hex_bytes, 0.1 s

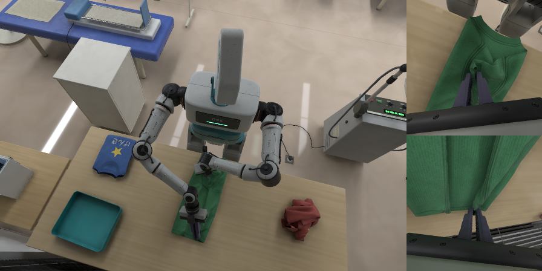R -2 1288 84, 12 76 -64, 93 -30 -19, 9. L 53 1290 412, 5 100 7, 97 -7 25, 14. Base. Camera 2100, 2 89 46, 100 -2 0

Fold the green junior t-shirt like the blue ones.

7FB7D87F382080E813D338097D07FD800800800D3C800800800
